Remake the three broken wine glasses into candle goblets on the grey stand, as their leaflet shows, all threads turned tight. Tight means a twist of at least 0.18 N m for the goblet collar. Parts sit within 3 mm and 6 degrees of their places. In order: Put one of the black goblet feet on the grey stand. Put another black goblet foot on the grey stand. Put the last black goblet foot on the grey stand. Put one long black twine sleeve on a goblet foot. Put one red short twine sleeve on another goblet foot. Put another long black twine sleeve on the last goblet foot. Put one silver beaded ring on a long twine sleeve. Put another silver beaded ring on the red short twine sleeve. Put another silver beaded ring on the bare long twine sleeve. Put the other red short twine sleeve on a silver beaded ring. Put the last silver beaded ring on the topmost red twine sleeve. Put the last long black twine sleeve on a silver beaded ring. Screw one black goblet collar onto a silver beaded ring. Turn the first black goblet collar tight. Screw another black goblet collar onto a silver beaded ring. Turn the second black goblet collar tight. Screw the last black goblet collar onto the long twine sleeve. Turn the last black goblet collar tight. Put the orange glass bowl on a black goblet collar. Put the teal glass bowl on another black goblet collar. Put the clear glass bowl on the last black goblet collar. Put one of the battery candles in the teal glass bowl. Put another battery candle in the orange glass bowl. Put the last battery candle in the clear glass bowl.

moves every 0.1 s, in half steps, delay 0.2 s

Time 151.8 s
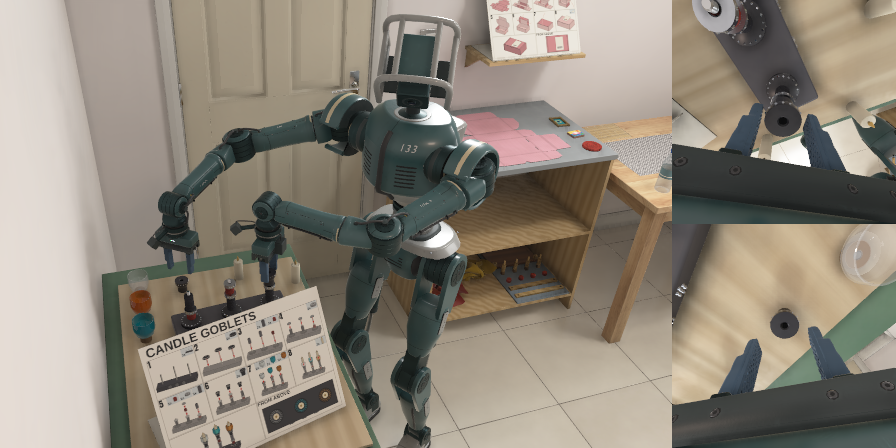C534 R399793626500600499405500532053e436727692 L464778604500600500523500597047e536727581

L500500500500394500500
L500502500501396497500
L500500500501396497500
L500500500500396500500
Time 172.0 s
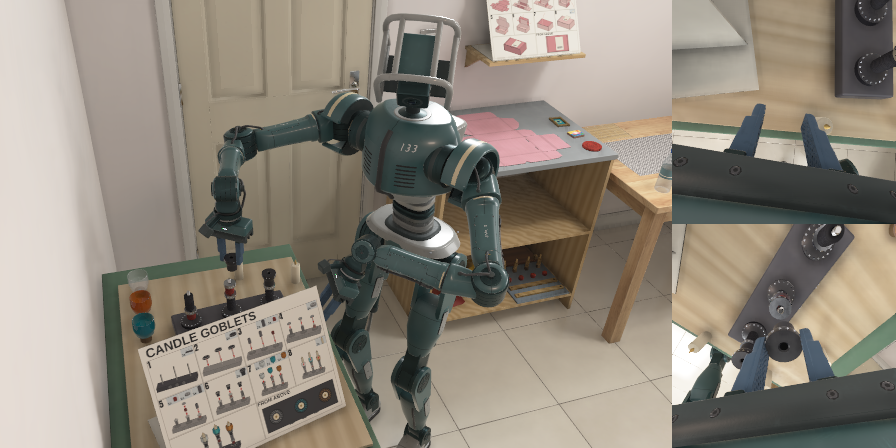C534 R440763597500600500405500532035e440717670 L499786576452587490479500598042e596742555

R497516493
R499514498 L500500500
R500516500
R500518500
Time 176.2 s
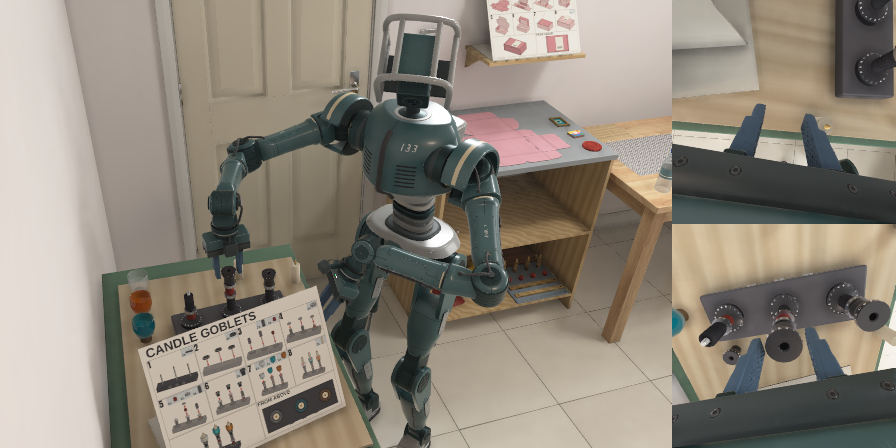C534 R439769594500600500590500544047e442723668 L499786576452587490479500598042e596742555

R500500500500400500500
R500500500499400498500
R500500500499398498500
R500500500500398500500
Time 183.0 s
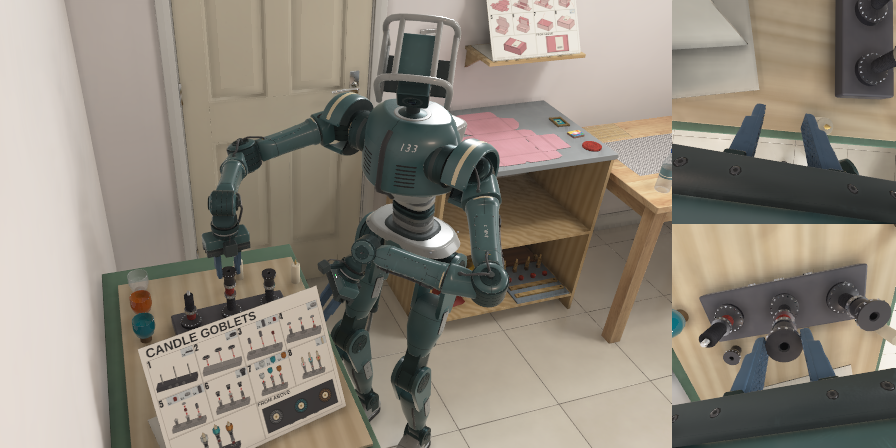C534 R439770594500600500590500543037e442723668 L499786576452587490479500598042e596742555

hold
hold
R500500500500492500500
R500500500500456500500
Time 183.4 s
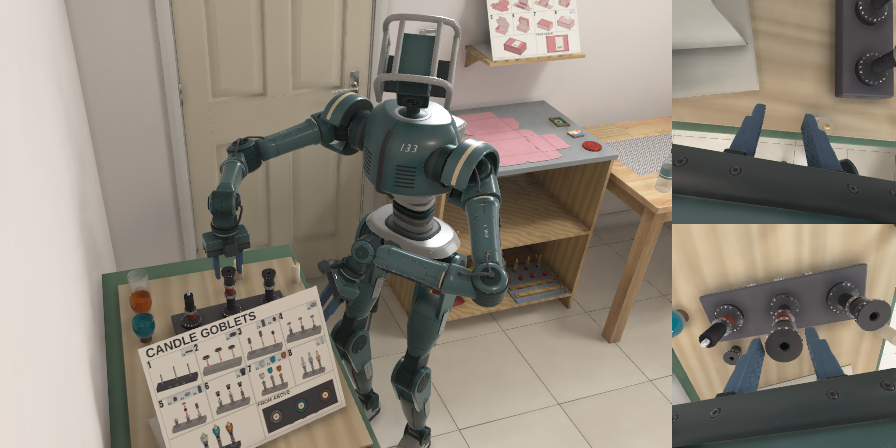C534 R439770594500600500590500543047e442723668 L499786576452587490479500598042e596742555

R500500500500418500500
R500500500500402500500
R500500500502398499500
R500500500502398499500
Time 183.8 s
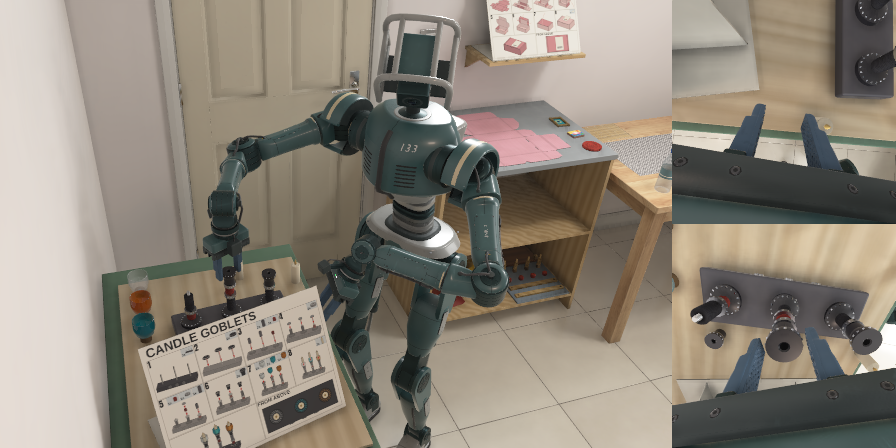C534 R439770594500600500565500576047e442723668 L499786576452587490479500598042e596742555

R500500500500398500500
R500500500499398498500
R500500500499398498500
R500500500500398500500
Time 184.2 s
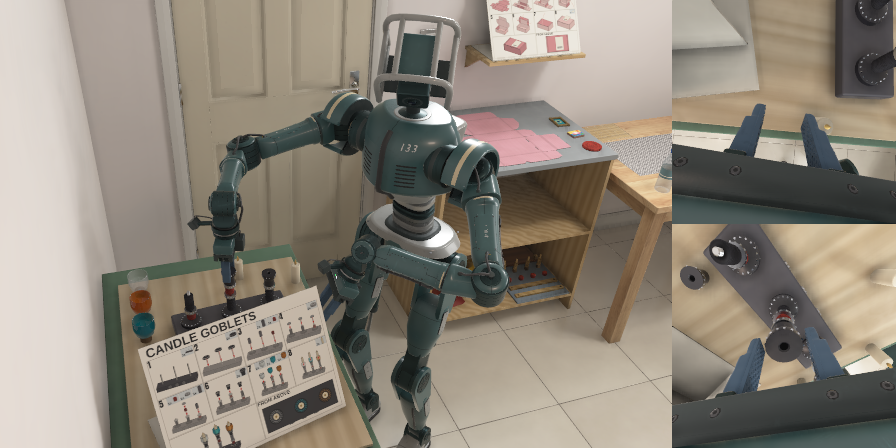C534 R439770594500600500483500599047e442721668 L499786576452587490479500598042e596742555

R500500500500398500500
R500500500500398500500
R500500500502398499500
R500500500501398497500
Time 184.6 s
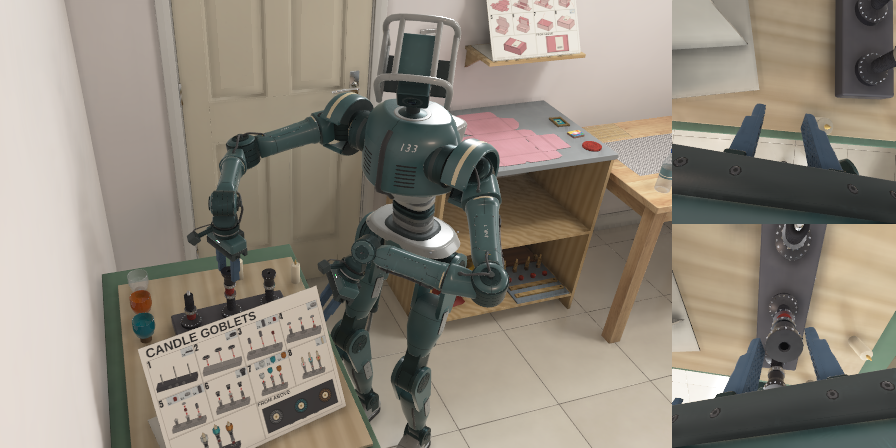C534 R439770594500600500419500559047e442720669 L499786576452587490479500598042e596742555

R500498500499398498500
R498500501500398500500
R500500500500398500500
R502500499499398498500
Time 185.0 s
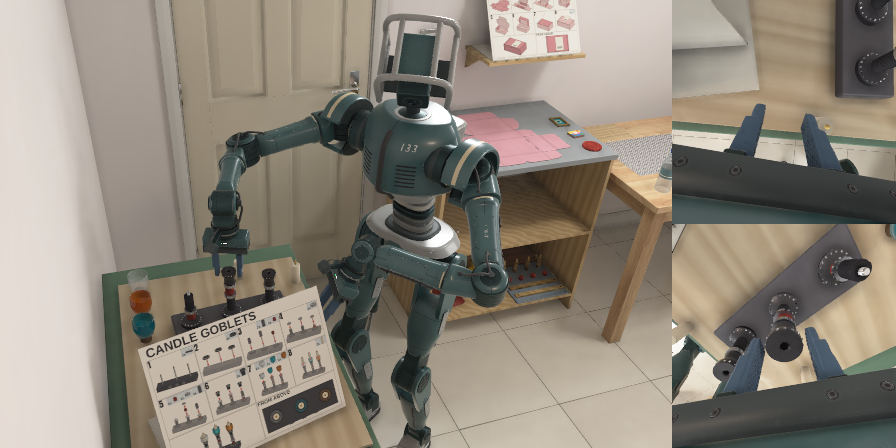C534 R439769594500600500400500494047e442719669 L499786576452587490479500598042e596742555

R500500500501396497500
R498500501502396499500
R500500500500398500500
R500500500500400500500
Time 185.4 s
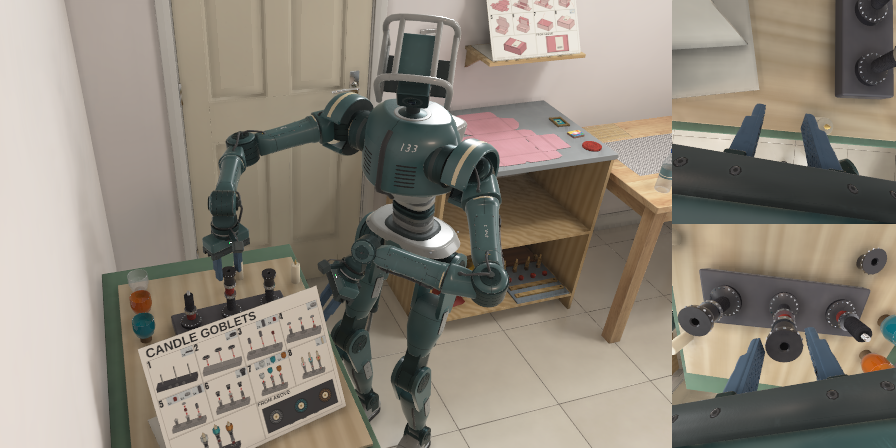C534 R439770594500600500433500426047e441718669 L499786576452587490479500598042e596742555

R500500500500398500500
R500500500501398497500
R500500500501398497500
R500500500500398500500
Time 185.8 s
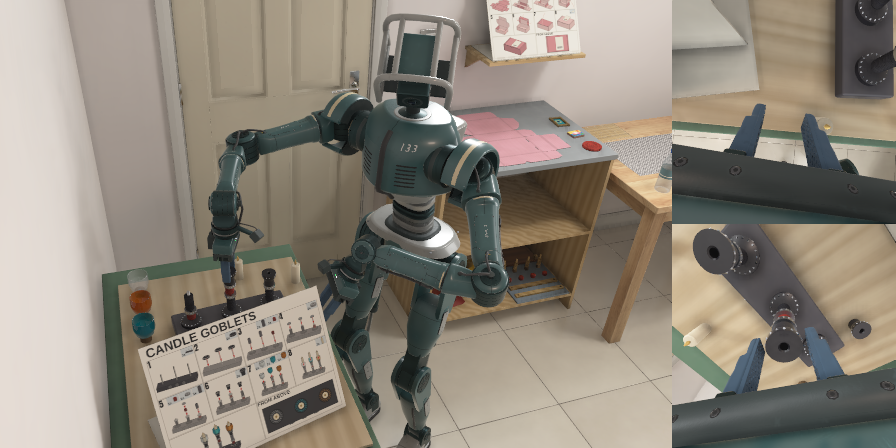C534 R439770594500600500514500401047e441717669 L499786576452587490479500598042e596742555

R500500500500398500500
R500500500500398500500
R500500500501406497500
R500500500502442499500
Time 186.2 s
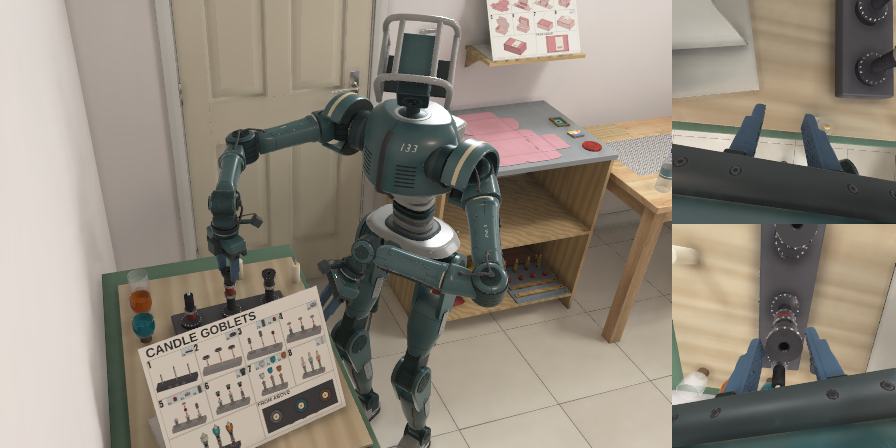C534 R439770594500600500573500432047e441717669 L499786576452587490479500598042e596742555

R500500500500478500500
hold
R500500500500500500484
R500500500
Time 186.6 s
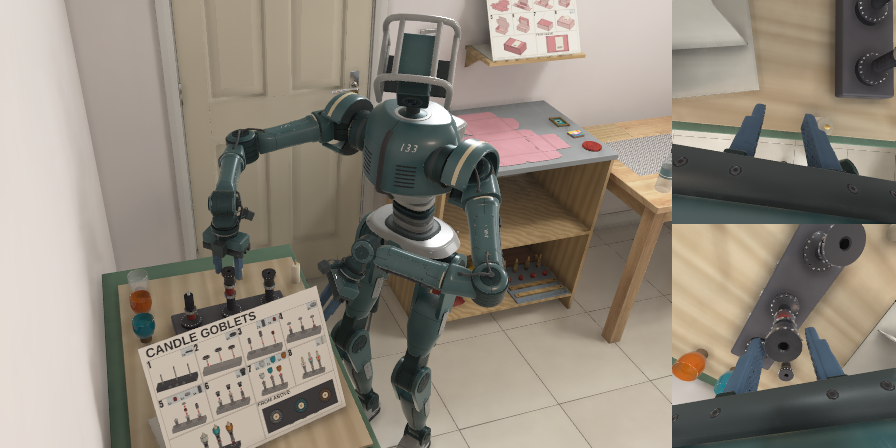C534 R439770594500600500593500463047e441716669 L499786576452587490479500598042e596742555

hold
hold
R500500500500508500500
R500500500500544500491
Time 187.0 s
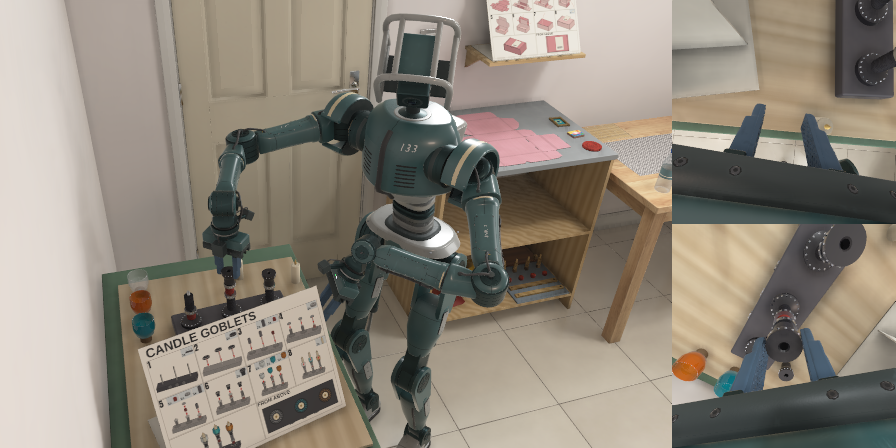C534 R439770594500600500593500463037e441716669 L499786576452587490479500598042e596742555

R500500500500582500500
R500500500501600502500
R500500500501602502500
R500500500499602503500
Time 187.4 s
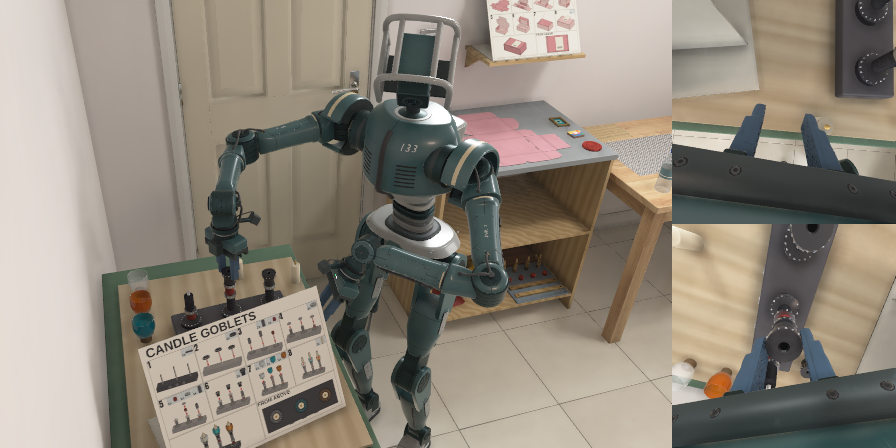C534 R439770594501600500562500422037e441717669 L499786576452587490479500598042e596742555

R500500500499602503500
R500500500501602502500
R500500500501602502500
R500500500501602502500
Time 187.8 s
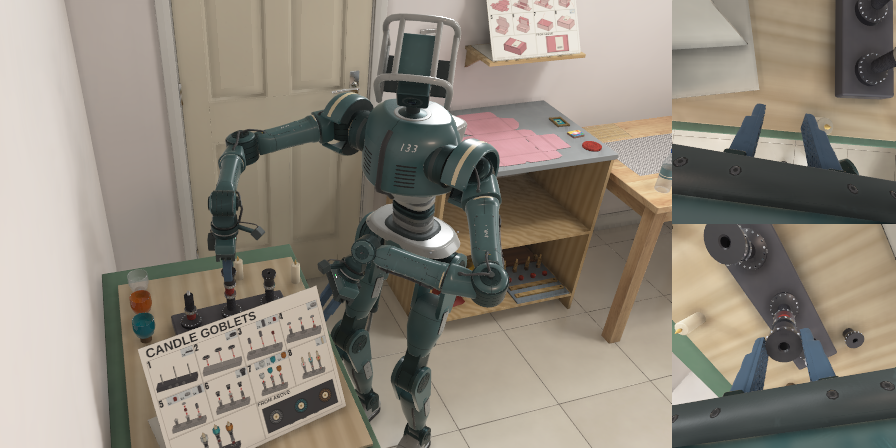C534 R439770594500600500499500400037e441717669 L499786576452587490479500598042e596742555

R500500500500602500500
R500500500500602500500
R500500500501602502500
R500500500501602502500
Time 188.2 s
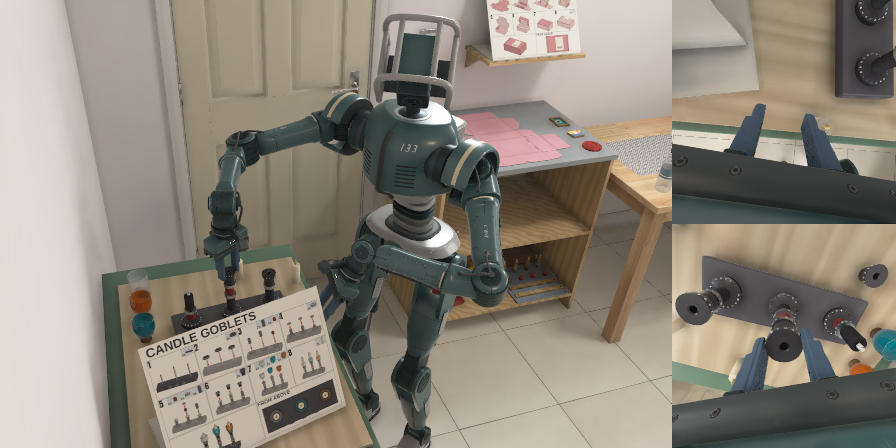C534 R439770594500600500423500437037e441718669 L499786576452587490479500598042e596742555

R500500500499604503500
R500500500499604503500
R500500500499602503500
R500500500499602503500
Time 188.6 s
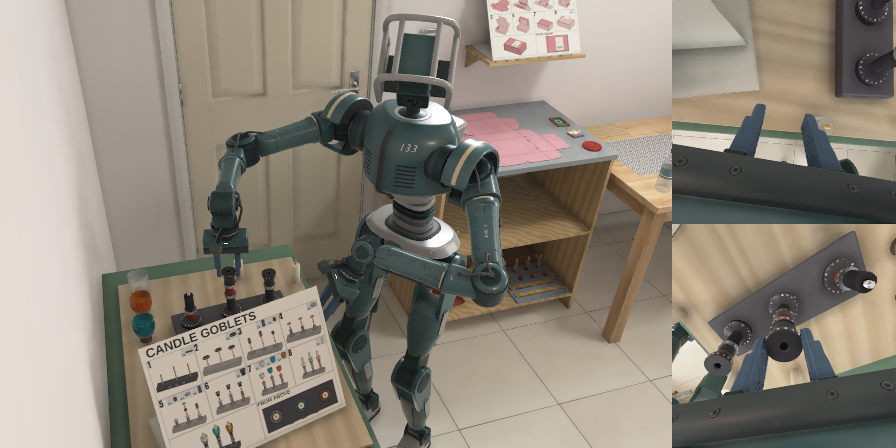C534 R439770594501600500400501500037e442719669 L499786576452587490479500598042e596742555

R500500500501602502500
R500500500501602502500
R500500500502602504500
R500500500502602504500
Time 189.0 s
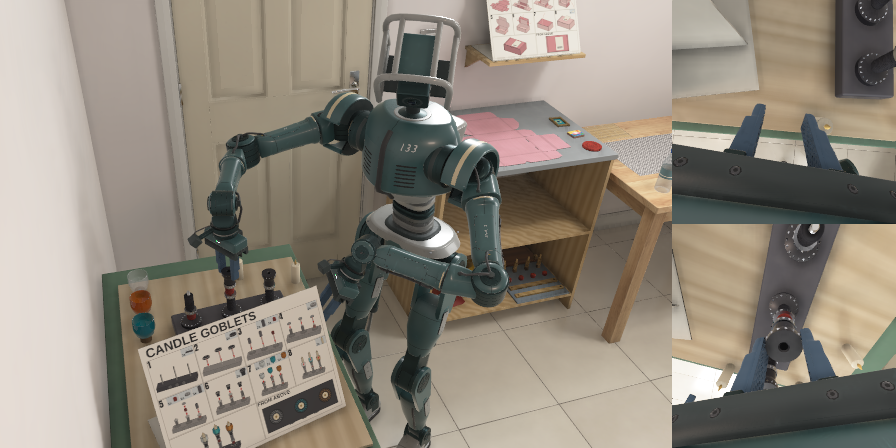C534 R439770594501600499429501570037e442720669 L499786576452587490479500598042e596742555

R500500500501602502500
R500500500501602502500
R500500500501602502500
R500500500501602502500
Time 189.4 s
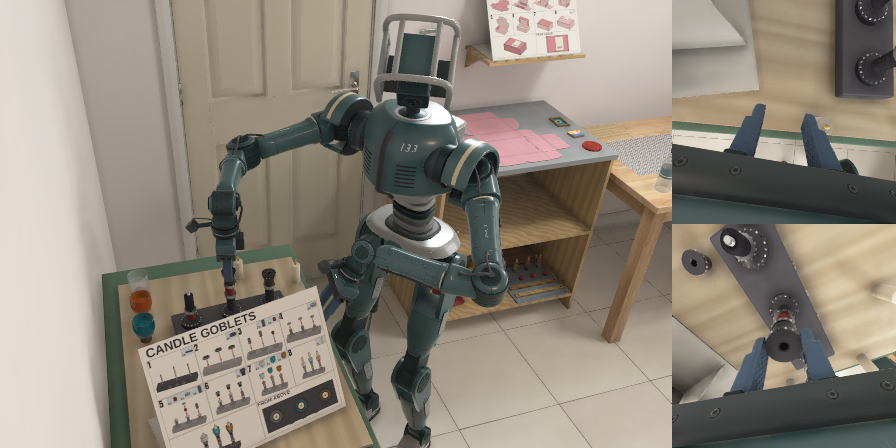C534 R439770594500600499498501600037e442721669 L499786576452587490479500598042e596742555

R500500500501602502500
R500500500500602500500
R500500500500594500500
R500500500500560500500
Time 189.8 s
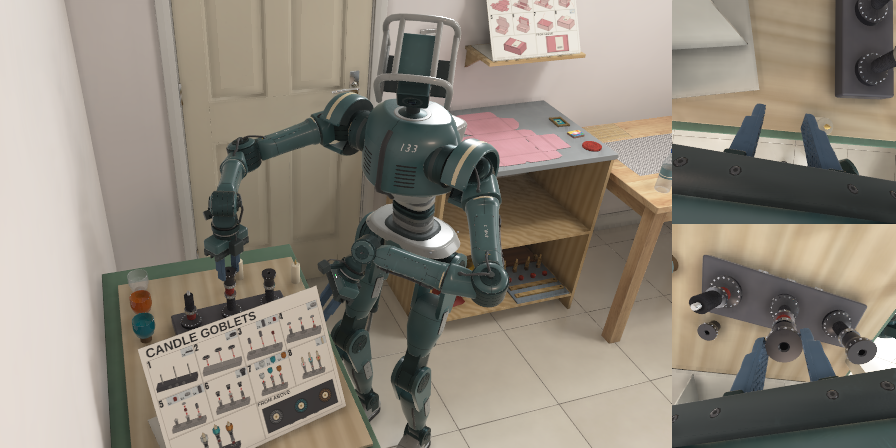C534 R439770594500600500569500573037e442723668 L499786576452587490479500598042e596742555

hold
hold
hold
R500500500500500500510
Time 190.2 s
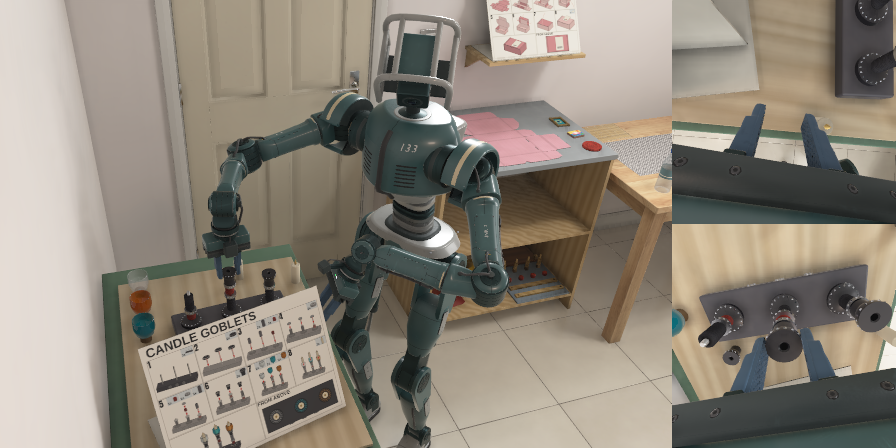C534 R439770594500600500590500543037e442724668 L499786576452587490479500598042e596742555

hold
hold
hold
R500500500500476500500
R500500500500436500500
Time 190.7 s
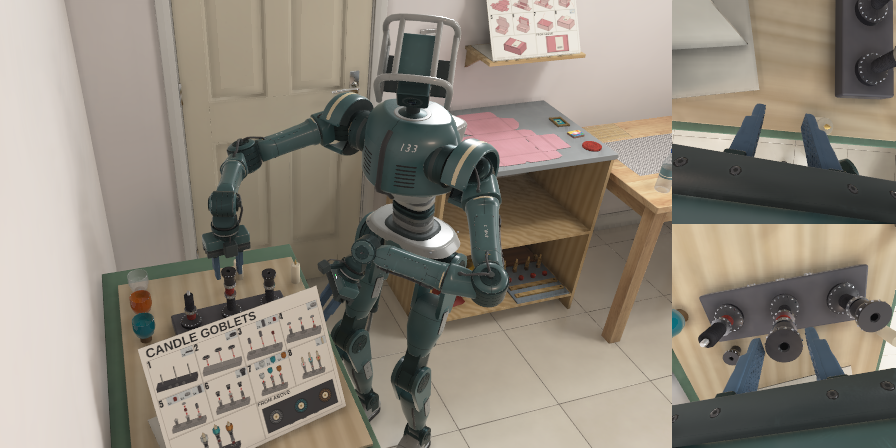C534 R439770594500600500590500543047e442724668 L499786576452587490479500598042e596742555

R500500500500408500500
R500500500502398499500
R500500500501398497500
R500500500499398498500
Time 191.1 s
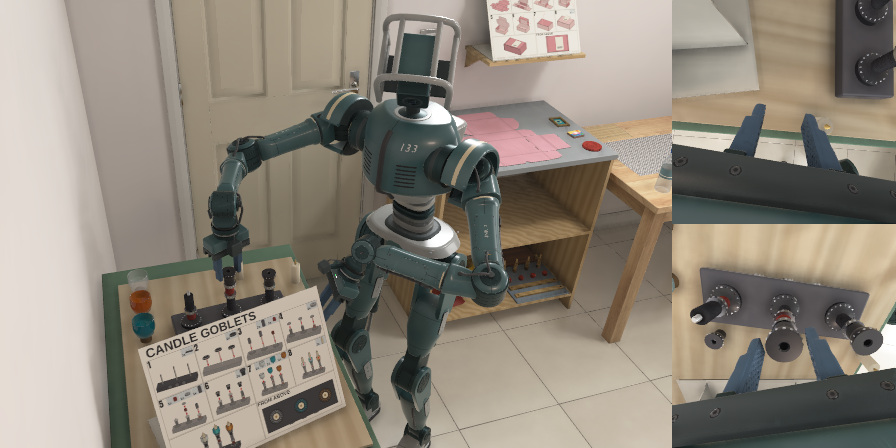C534 R439770594499600500557500582047e442722668 L499786576452587490479500598042e596742555

R500500500500398500500
R500498500500398500500
R500500500499398498500
R500500500499398498500
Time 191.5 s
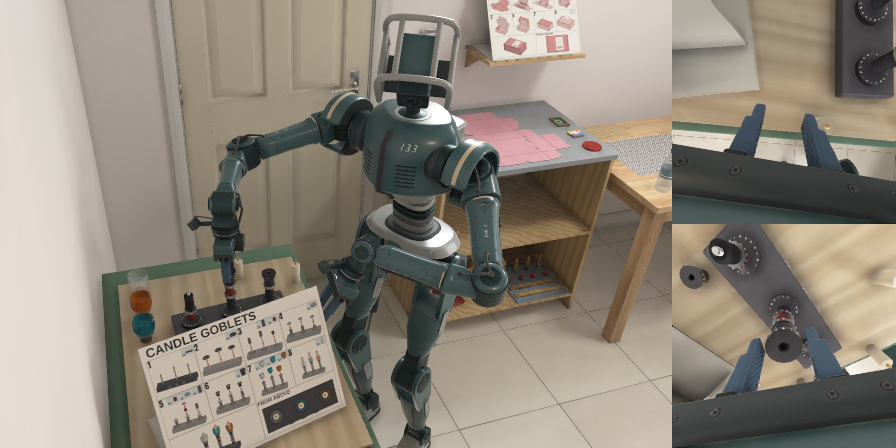C534 R439770594500600500493500600047e442721668 L499786576452587490479500598042e596742555

R500500500500398500500
R500500500500398500500
R500500500502398499500
R500500500502400499500
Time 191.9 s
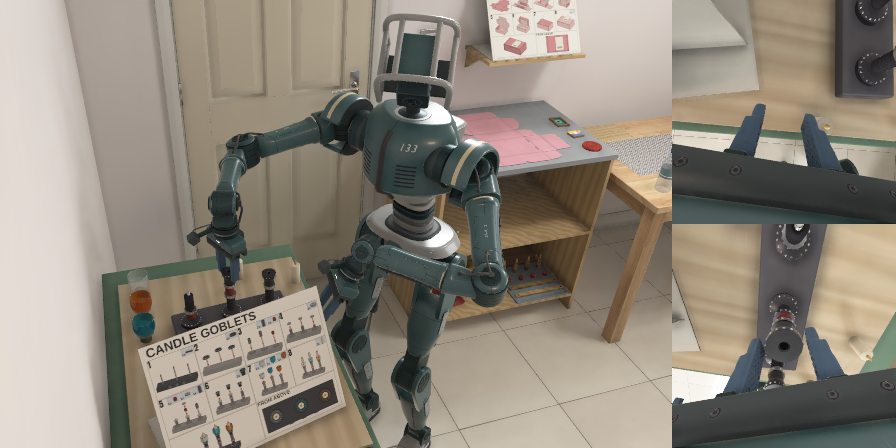C534 R439770594500600500425500566047e442720669 L499786576452587490479500598042e596742555

R500500500499398498500
R500500500499398498500
R500500500500398500500
R500500500500396500500
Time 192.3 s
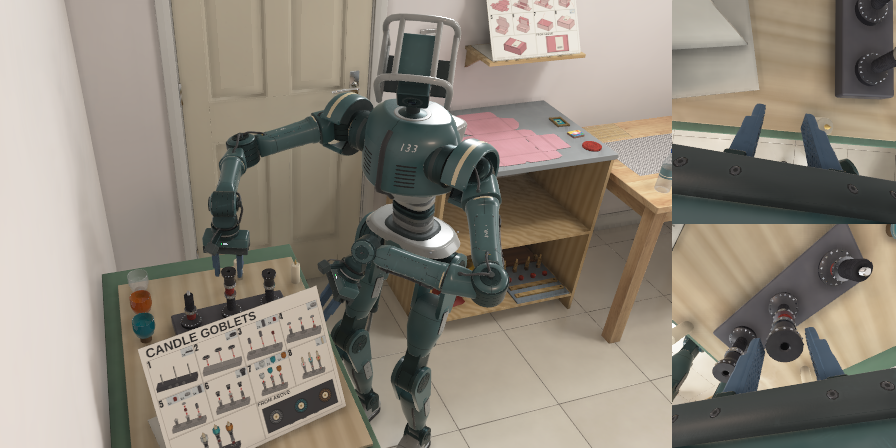C534 R439770594500600500401500485047e442719669 L499786576452587490479500598042e596742555

R500500500500398500500
R500500500501398497500
R500500500501398497500
R500500500500398500500
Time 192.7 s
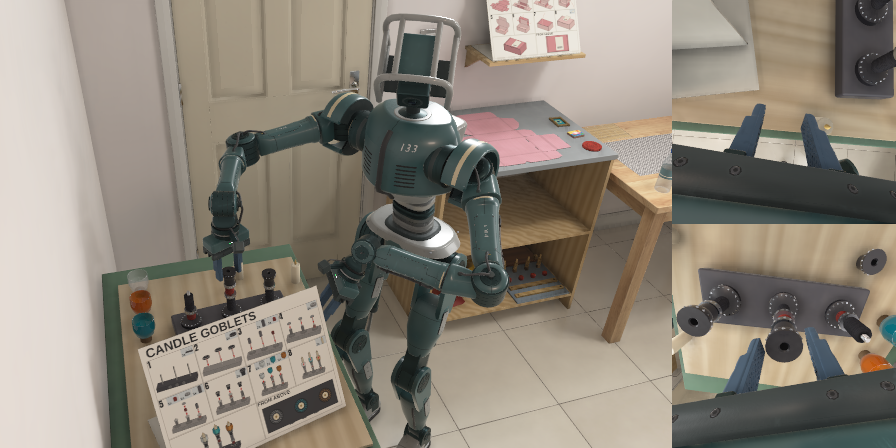C534 R439770594500600500440500420047e441718669 L499786576452587490479500598042e596742555

R498500501500398500500
R498500501500400500500
R500500500500400500500
R500500500502398499500
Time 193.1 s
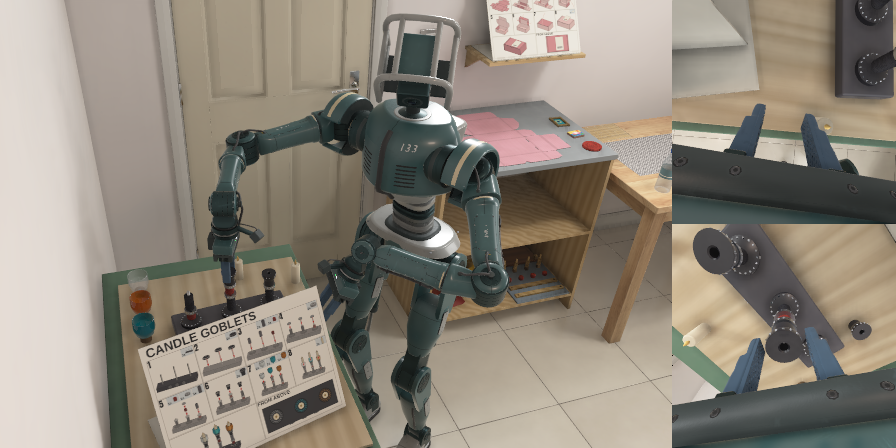C534 R439770594500600500505500400047e441717669 L499786576452587490479500598042e596742555

R500500500501398497500
R502500499501398497500
R500500500500422500500
R500500500500462500500
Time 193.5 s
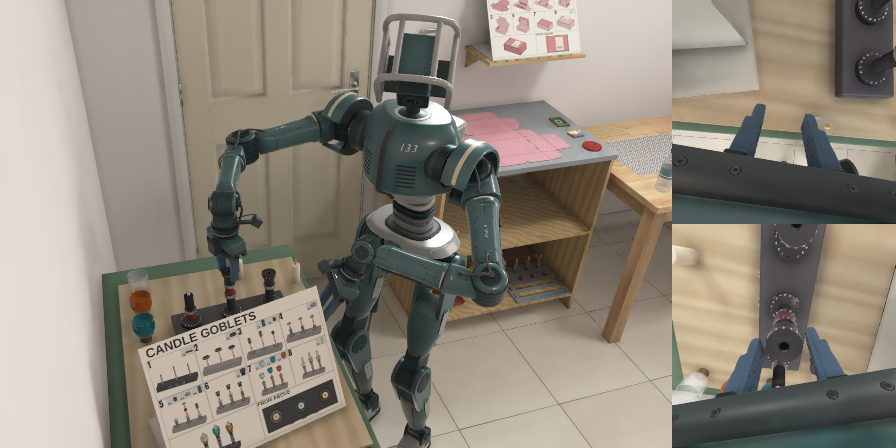C534 R439770594500600500573500432047e441717669 L499786576452587490479500598042e596742555

hold
hold
R500500500500500500484
hold
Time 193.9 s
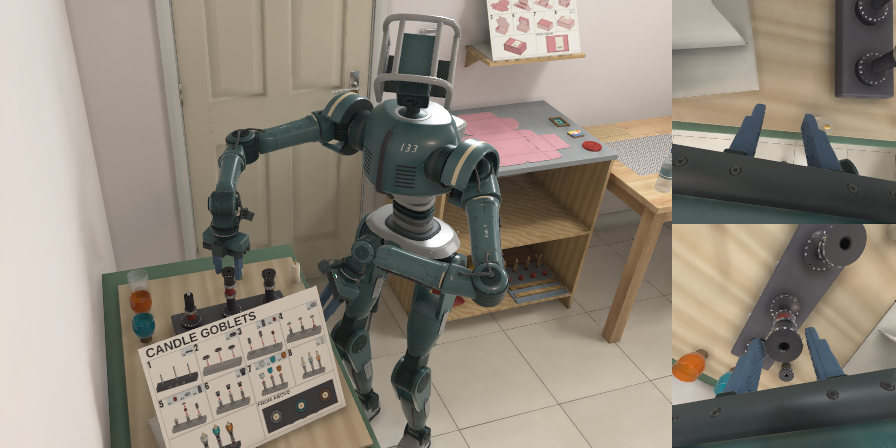C534 R439770594500600500593500462047e441716669 L499786576452587490479500598042e596742555

hold
hold
R500500500500524500500
R500500500501566502493
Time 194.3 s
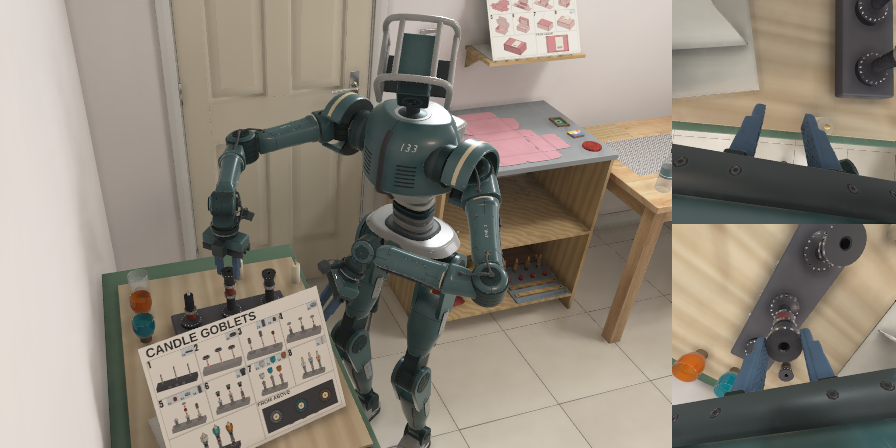C534 R439770594500600500593500462036e441716669 L499786576452587490479500598042e596742555

R500500500501594502504
R500500500501600502500
R500500500501602502500
R500500500501602502500
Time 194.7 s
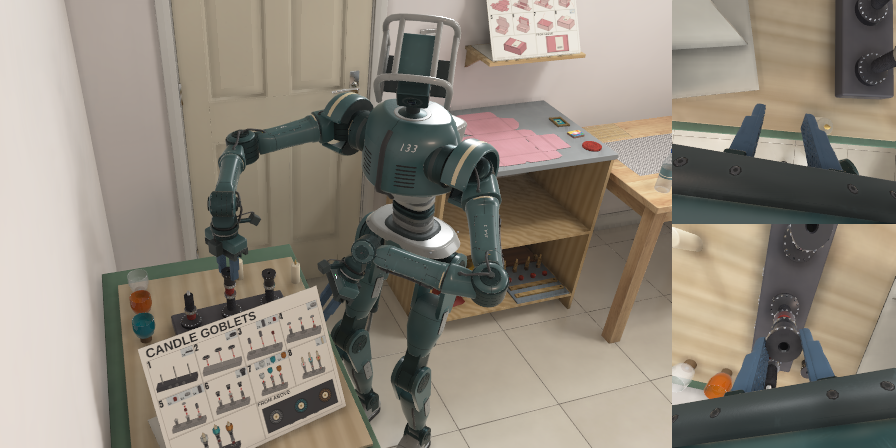C534 R439770594501600500562500421036e441717669 L499786576452587490479500598042e596742555

R500500500501602502500
R500500500501602502500
R500500500502602504500
R500500500502602504500
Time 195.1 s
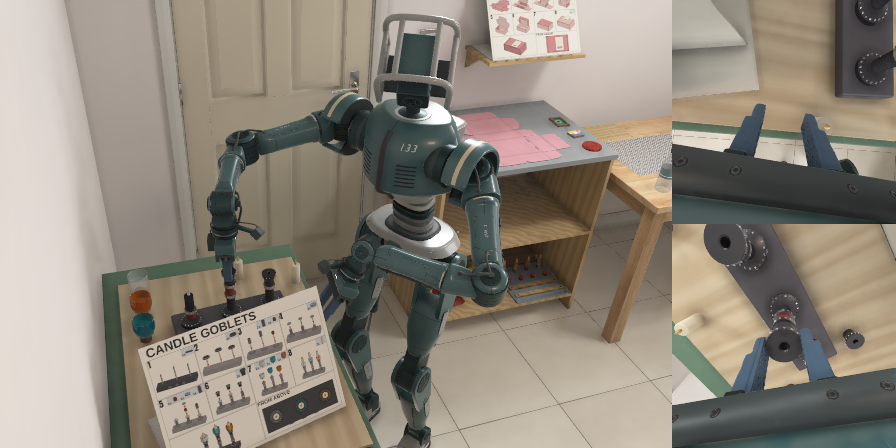C534 R439770594501600500499500400036e441718669 L499786576452587490479500598042e596742555

R500500500501602502500
R500500500500602500500
R500500500500602500500
R500500500501602502500
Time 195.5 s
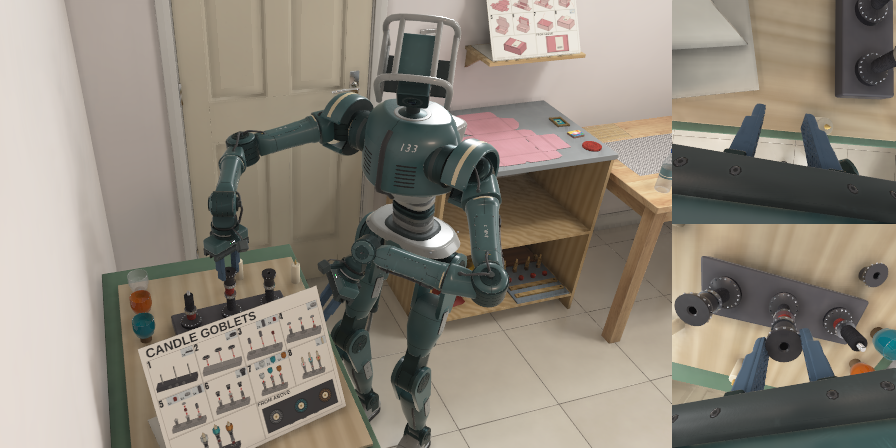C534 R439770594500600500429500430036e441718669 L499786576452587490479500598042e596742555

R500500500501602502500
R500500500499602503500
R500500500499604503500
R500500500501602502500
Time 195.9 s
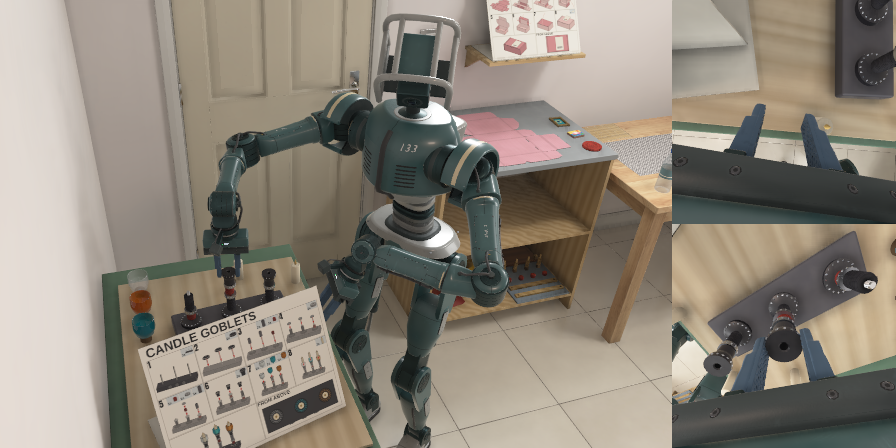C534 R439770594501600500400501499036e442719669 L499786576452587490479500598042e596742555

R500500500501602502500
R500500500501602502500
R500500500502600504500
R500500500502602504500
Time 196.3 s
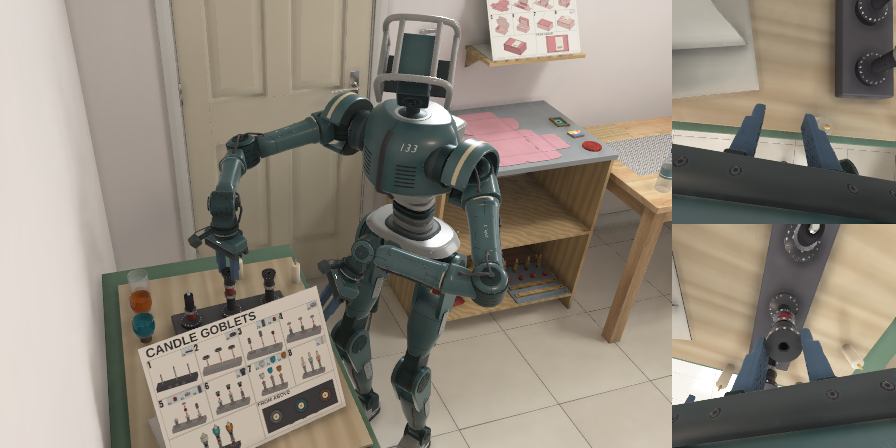C534 R439770594501600499429501570036e442720669 L499786576452587490479500598042e596742555

R500500500501604502500
R500500500501602502500
R500500500501602502500
R500500500501602502500
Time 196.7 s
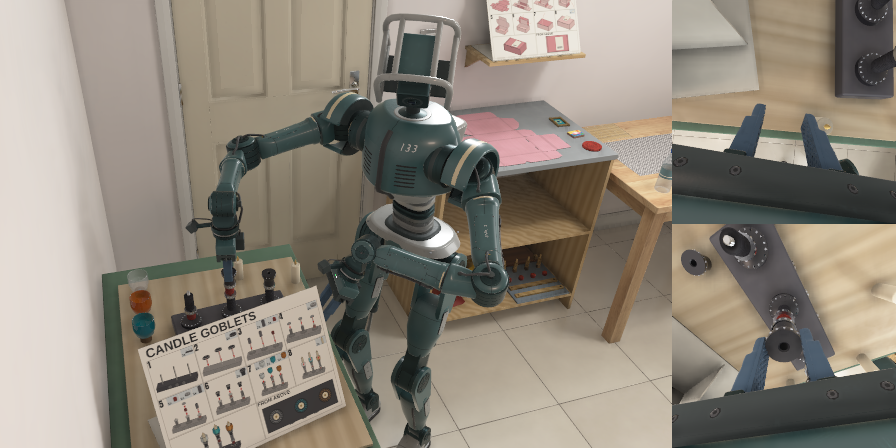C534 R439770594500600499498501600036e442722669 L499786576452587490479500598042e596742555

R500500500501602502500
R500500500501602502500
R500500500500578500500
R500500500500538500500
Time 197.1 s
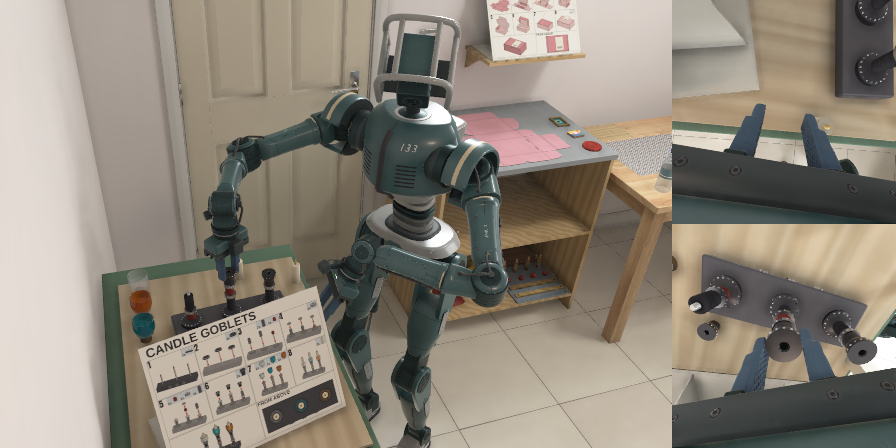C534 R439770594500600500576500565036e442723668 L499786576452587490479500598042e596742555

hold
hold
R500500500500500500511
hold
